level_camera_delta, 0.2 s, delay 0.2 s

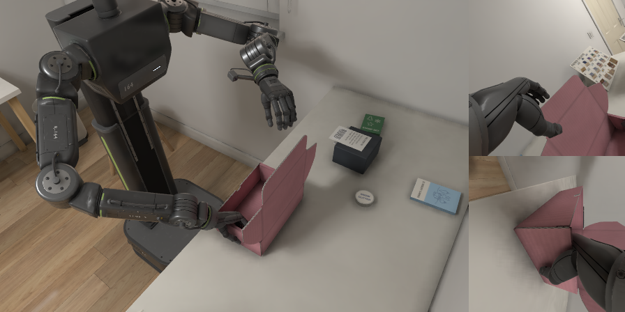R -64 843 510, 41 80 -43, 64 7 76, 4, tips 11 32 103, 20 48 104, 3 49 104, -10 49 101, -23 48 92. L 51 556 656, 7 86 -51, -36 50 79, 52, tips 12 -7 105, 18 -71 105, 4 -71 105, -11 -72 102, -23 -74 92. Base. Camera 1665, -7 71 70, 100 9 0

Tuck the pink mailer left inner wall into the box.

R497508496499500501496t507530483i497485493m501493497r500499499l500499500 L528490420487482503500t500500500i500500500m500500500r500500500l500499499 B500500500
